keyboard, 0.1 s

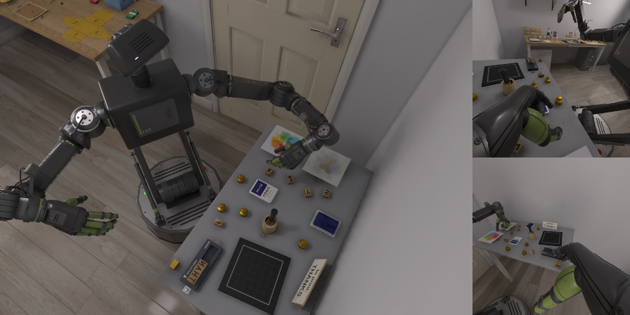R -394 819 355, 32 80 51, 85 0 -53, 96, tips 15 -12 123, 21 106 124, 4 106 125, -13 107 122, -28 104 102. L 136 999 644, -56 74 38, 57 1 82, 27, tips 15 -18 124, 15 -76 125, 6 -44 74, -10 -40 66, -22 -39 59. Base. Camera 1113, 0 84 54, 100 0 0

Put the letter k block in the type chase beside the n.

L> f15
